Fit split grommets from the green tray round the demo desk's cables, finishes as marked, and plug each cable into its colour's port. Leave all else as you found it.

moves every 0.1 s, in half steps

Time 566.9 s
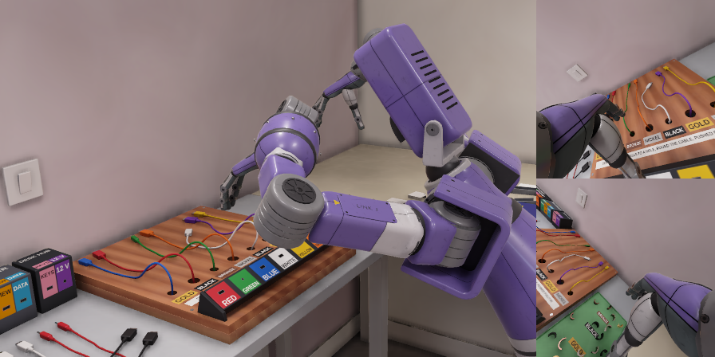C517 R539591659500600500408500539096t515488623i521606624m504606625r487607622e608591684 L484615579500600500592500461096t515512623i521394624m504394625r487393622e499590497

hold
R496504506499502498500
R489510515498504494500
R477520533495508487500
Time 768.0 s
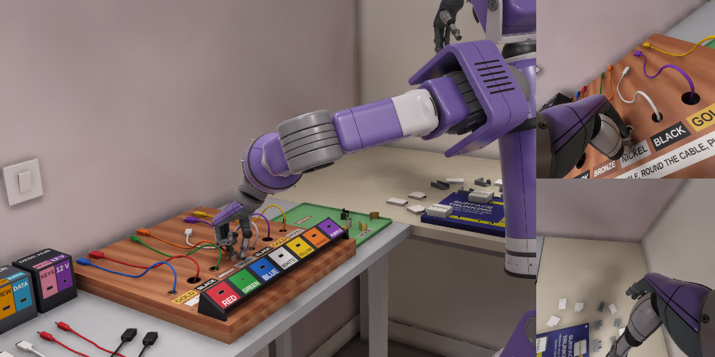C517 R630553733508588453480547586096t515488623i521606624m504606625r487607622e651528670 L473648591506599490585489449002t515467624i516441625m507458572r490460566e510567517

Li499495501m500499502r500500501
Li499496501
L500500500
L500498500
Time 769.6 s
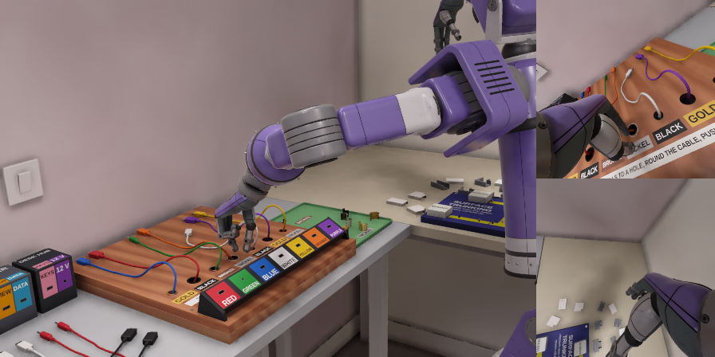C517 R630553733508588453480547586096t515488623i521606624m504606625r487607622e651528670 L475643589506599489585489448005t515467624i515439626m507457574r490460567e511564513

L498502501500508496500
L497506499500516494500
L496510500499522492500
L496512500498528490500
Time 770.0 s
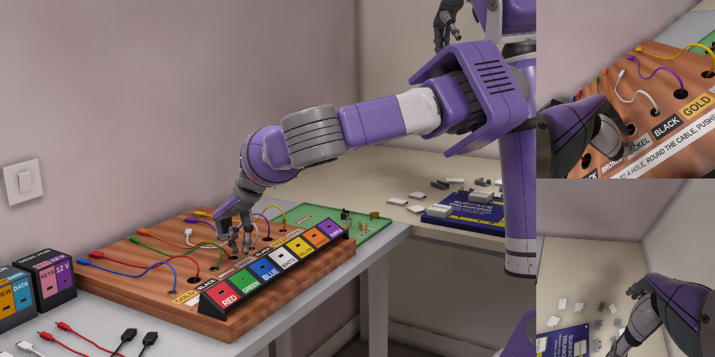C517 R630553733508588453480547586096t515488623i521606624m504606625r487607622e651528670 L474644589510599488577484438005t515467624i515439626m507457574r490460567e511564513

L496512500497530488500
L496514500498526490500
L496516502500518494500
L498514501
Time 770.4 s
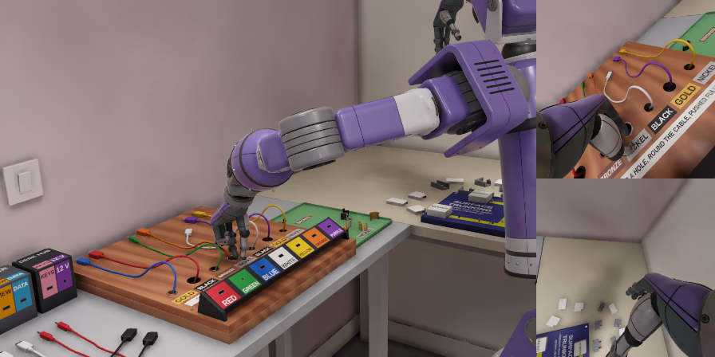C517 R630553733508588453480547586096t515488623i521606624m504606625r487607622e651528670 L473647589514598485564479426005t515467624i515439626m507457574r490460567e510565515

L499512498
L501512497
hold
L503512497
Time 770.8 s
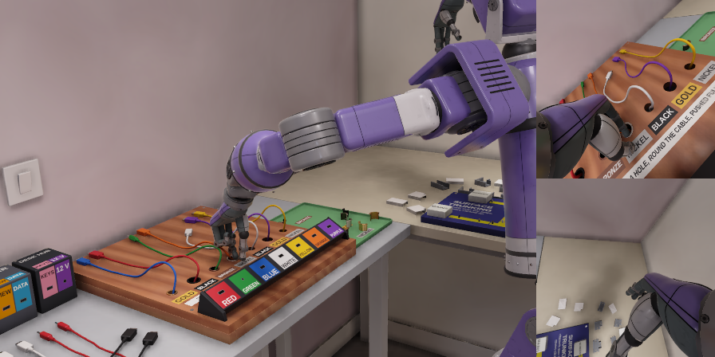C517 R630553733508588453480547586096t515488623i521606624m504606625r487607622e651528670 L473648589513598485564480426004t515467624i516441625m507457574r490460567e510566515

Li500497500
hold
Li499496501
hold
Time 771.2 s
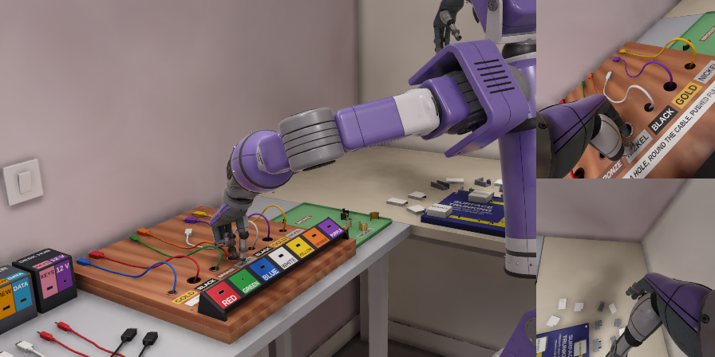C517 R630553733508588453480547586096t515488623i521606624m504606625r487607622e651528670 L473648589513598485564480426004t515467624i516441624m507457574r490460567e510566515

Li499496502r500500499
Li499495502
hold
hold
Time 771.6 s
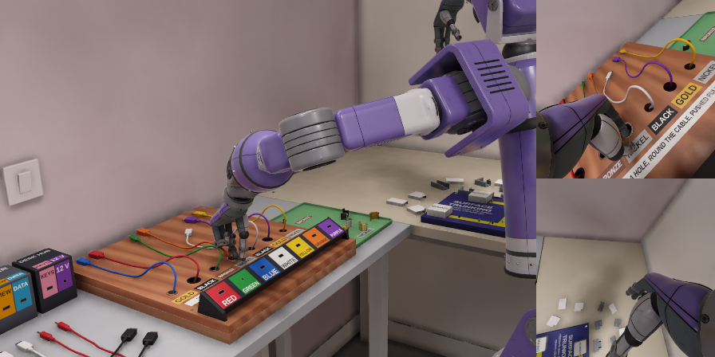C517 R630553733508588453480547586096t515488623i521606624m504606625r487607622e651528670 L473648589513598485564481426004t515467624i516441625m507457574r490460566e510566515

L503504497i499494501
L503492497
L501464497499498498500i499494501
L503432503500492500500i500501500
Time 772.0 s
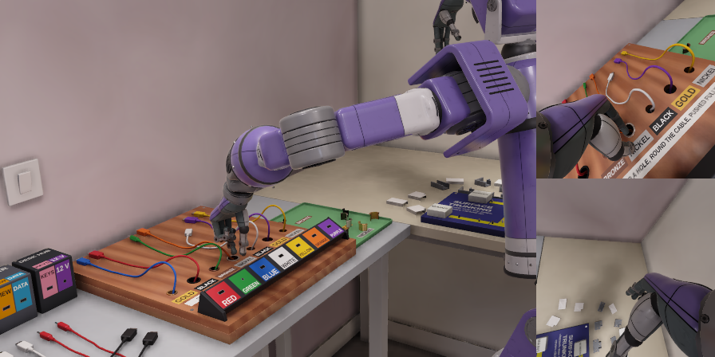C517 R629553733508588453480547586096t515488623i521606624m504606625r487607622e651528670 L473642589514598485565480427007t515467624i515435626m507457574r490460566e511564514

L517412519501478502500
L535412542502464504500i501503499
L557442570502454504500
L574478591504450505500i500501500e470532569
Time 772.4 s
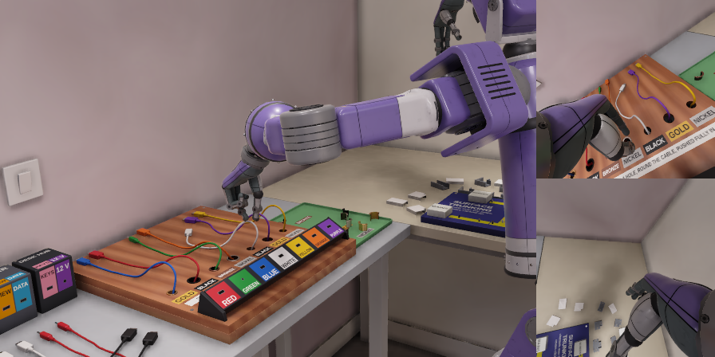C517 R630553733508588453480547586096t515488623i521606624m504606625r487607622e651527670 L483627600515598491583482448005t515468624i516439625m507457574r490460566e510563516

L581496601502448506500e466540596
L582498605502446506500e471544623
L581502603502448506500
L583502602502448506500
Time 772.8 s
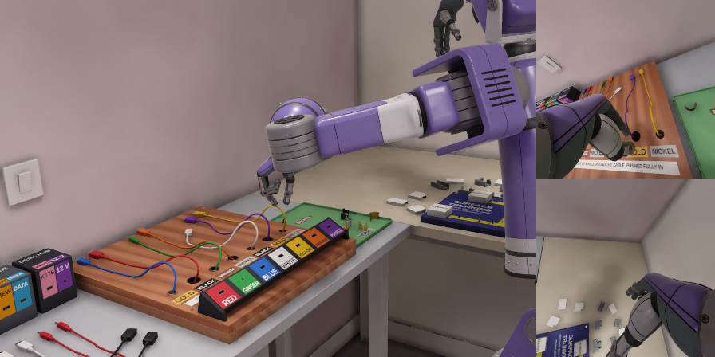C517 R630553733509588453480547586096t515488623i521606624m504606625r487607622e651527670 L501627623513599498598487483005t515468624i516439626m507457574r490460566e505573540

L582500600500448506500
L582502600499448507500e529524663
L582508600498450505500e539494662
L578512595498456505500e548472647
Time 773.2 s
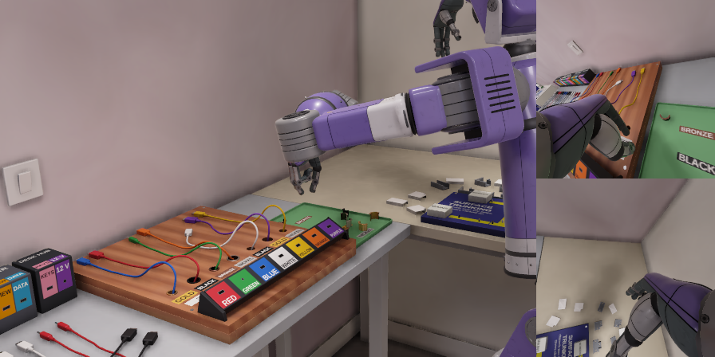C517 R630553733509588453480547586096t515488623i521606624m504606625r487607622e651528670 L518628644508600501598492521005t515468624i516439626m507457574r490460566e510578575

L569522584500468504500e555468622
L564532577501478502500e558468604
L553540565501486502500e558480584
L549544560501490502500e559502571
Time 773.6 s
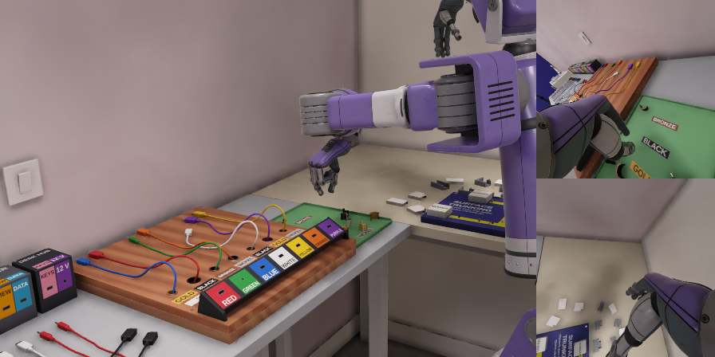C517 R630553733509588453480547586096t515488623i521606624m504606625r487607622e651528670 L531635660505600502593494536005t515468624i516439626m507457574r490460566e523572598

L546544559500492500500e564520560
L548548558500494500500e571530557
L541542552501494502500e572526548
L538538545500494500500e569522541
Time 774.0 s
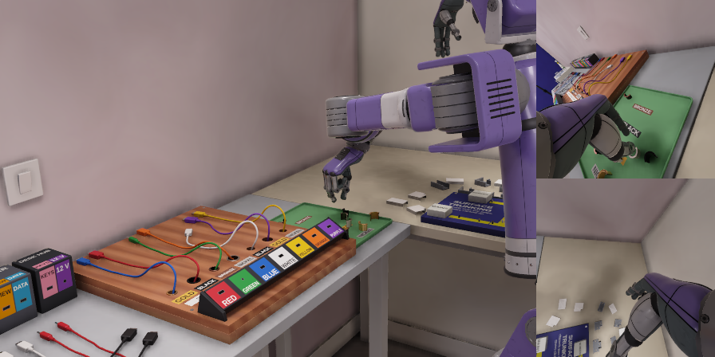C517 R630553733508588453480547586096t515488623i521606624m504606625r487607622e651528670 L542646673505600502591495542005t515468624i516439626m507457574r490460566e542578613

L526526532e553516528
L517518521503498501500
L506506510503498501500
hold
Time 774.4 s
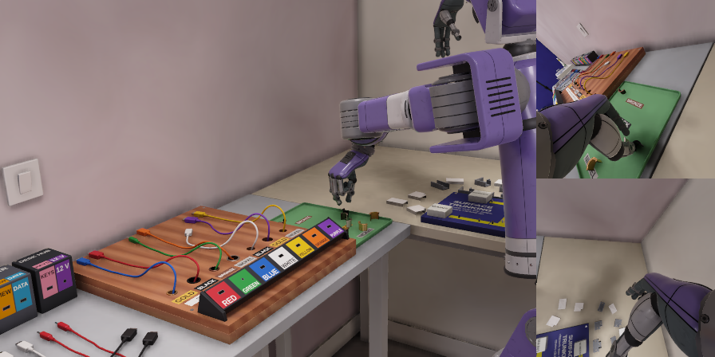C517 R630553733508588453480547586096t515488623i521606624m504606625r487607622e651528670 L544648676505600502590495543005t515468624i516439626m507457574r490460566e547579615

hold
L500506500
L500510500
L500518500
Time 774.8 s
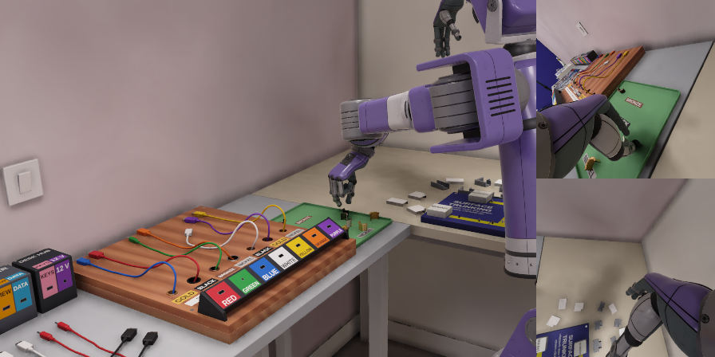C517 R630553733508588453480547586096t515488623i521606624m504606625r487607622e651528670 L544649676505600502590495543005t515468624i516439626m507457574r490460566e547580615

L498524501
L500526500
L500520500
L500516500
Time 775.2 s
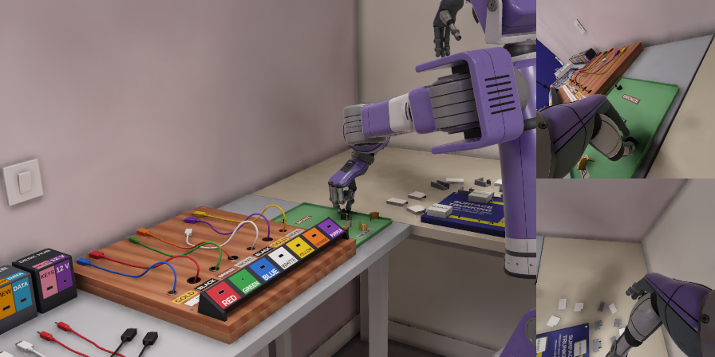C517 R630553733508588453480547586096t515488623i521606624m504606625r487607622e651528670 L544655676505600502590495543005t515468624i516439626m507457574r490460566e549583615

L500508500
L500504500
hold
L500500500
hold
Lt500498500i500504500
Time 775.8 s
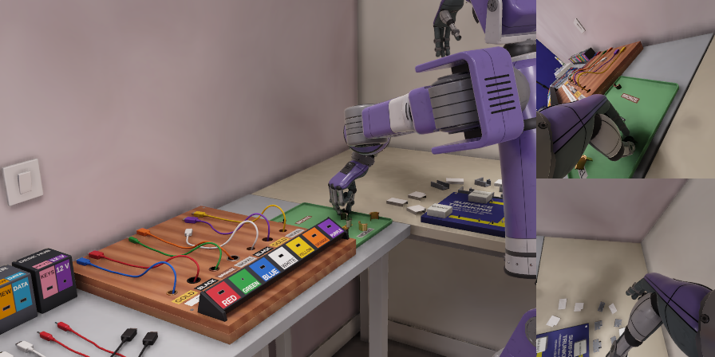C517 R630553733508588453480547586096t515488623i521606624m504606625r487607622e651528670 L544655676505600502590495543005t515468624i516439626m507457574r490460566e550583615

Lt500496500i501506500
Lt500496500i501506500
Lt500496500i501506500
Lt500496500i501505499
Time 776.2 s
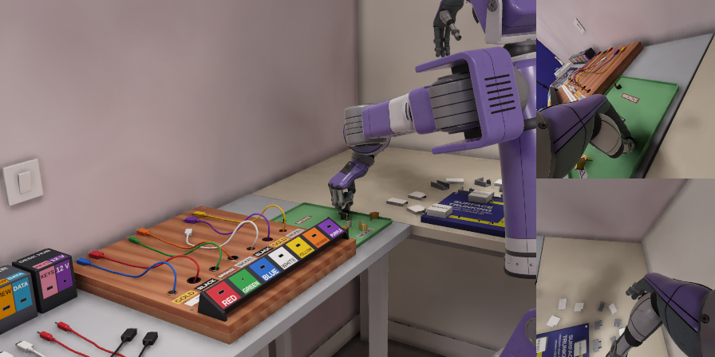C517 R630553733508588453480547586096t515488623i521606624m504606625r487607622e651528670 L544655676505600502590495543000t515463624i516445626m507457574r490460566e550583615

Lt500496500
Lt500499499i500503499
Lt501495498i501507498m500500499r500500499
Lt500495498m500500497r500500497
